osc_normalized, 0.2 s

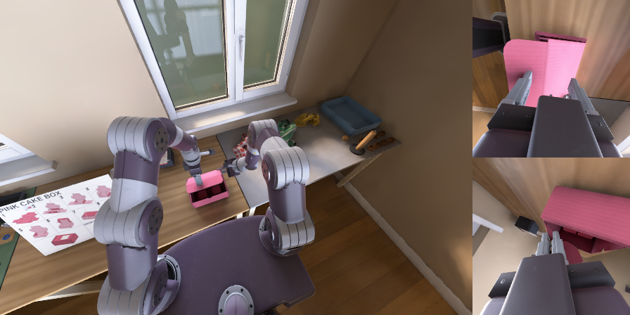R 485 -93 901, 41 65 -64, -86 3 -52, 9. L 433 24 1000, -6 3 -100, 100 -5 -6, 75. Base. Camera 12 -26 1677, 55 -19 -81, -33 -94 0

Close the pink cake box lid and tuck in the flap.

[0.001, -0.002, -0.002, -0.004, 0.000, -0.001, 0.85, 0.017, -0.001, -0.102, 0.018, 0.021, -0.002, -0.40, 0.000, 0.000, 0.000]
